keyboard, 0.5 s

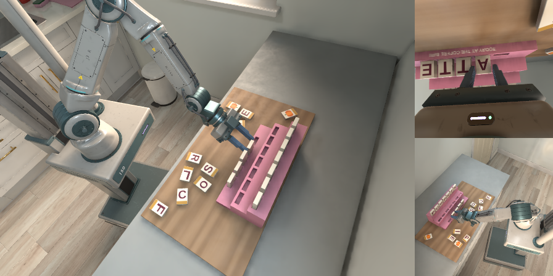R 65 645 399, 69 58 -43, 53 -1 85, 40. Base. Camera 718, -9 83 55, 99 11 0

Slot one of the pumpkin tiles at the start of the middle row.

> a8 r19 w26 i16 e11 l4
